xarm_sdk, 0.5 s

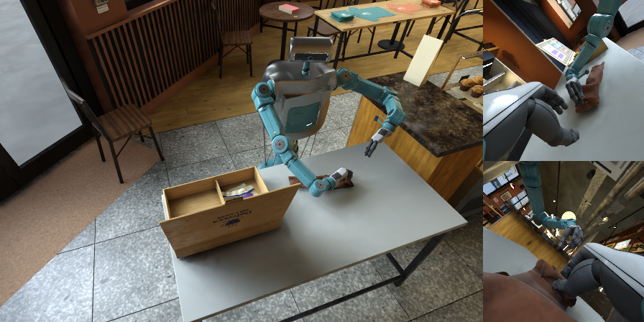R 550 72 37, -14 75 -65, -12 64 76, 2, tips 17 35 125, 16 53 126, 4 51 126. L 507 208 133, 14 -27 -95, -45 84 -31, 45, tips 15 -17 124, 21 -77 125, 4 -77 125. Base. Camera 1339 -750 1162, -68 21 -70, 31 95 -2
right.set_servo_cartesian([549.5, 72.4, 37.2, 130.8, -0.1, -169.8])
right.set_gripper_position(15)
right.move_thumb(17.0, 35.1, 125.2)
right.move_index(16.4, 53.0, 126.0)
right.move_middle(4.2, 50.5, 125.9)
left.set_servo_cartesian([507.3, 208.3, 132.5, -162.0, -0.1, -152.0])
left.set_gripper_position(398)
left.move_thumb(15.4, -16.9, 124.4)
left.move_index(21.1, -77.1, 125.2)
left.move_middle(4.1, -76.7, 125.3)
base.move(0.0, 0.0, 0.0)

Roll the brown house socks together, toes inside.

right.set_servo_cartesian([550.7, 63.2, 29.6, 151.2, 0.1, -170.1])
right.set_gripper_position(290)
right.move_thumb(14.6, 22.9, 124.5)
right.move_index(21.2, 72.5, 125.6)
right.move_middle(3.8, 70.5, 125.3)
left.set_servo_cartesian([507.3, 208.2, 132.6, -162.0, -0.1, -152.0])
left.set_gripper_position(401)
left.move_thumb(15.3, -17.1, 124.4)
left.move_index(21.2, -77.4, 125.4)
left.move_middle(3.9, -76.6, 125.0)
base.move(0.0, 0.1, 0.0)
